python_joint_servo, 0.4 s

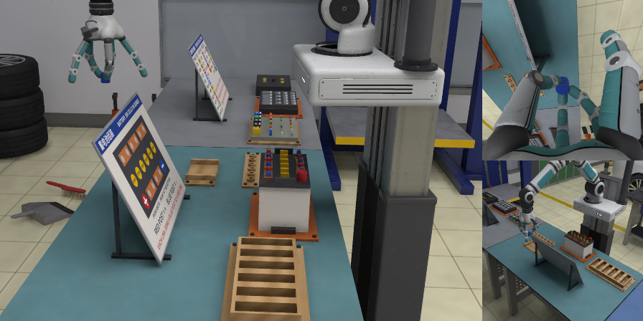R joints 12 35 89 0 55 55, 641 -117 355, 1 0 -100, 40 -92 0, 18, tips 0 -17 146, 89 -28 145, 10 14 146, -10 14 146, -92 -30 144. Torso joints 874. Base. Camera 359 1432 684, -4 -94 -34, -100 4 1
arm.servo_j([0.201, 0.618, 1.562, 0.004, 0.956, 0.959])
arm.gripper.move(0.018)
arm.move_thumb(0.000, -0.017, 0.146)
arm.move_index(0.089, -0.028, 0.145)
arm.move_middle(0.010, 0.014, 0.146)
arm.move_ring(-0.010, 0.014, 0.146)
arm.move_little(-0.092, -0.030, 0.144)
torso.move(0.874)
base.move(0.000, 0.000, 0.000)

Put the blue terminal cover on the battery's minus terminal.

arm.servo_j([0.208, 0.602, 1.589, 0.002, 0.949, 0.927])
arm.gripper.move(0.003)
arm.move_thumb(0.000, -0.002, 0.137)
arm.move_middle(0.003, 0.004, 0.139)
arm.move_ring(-0.002, 0.002, 0.139)
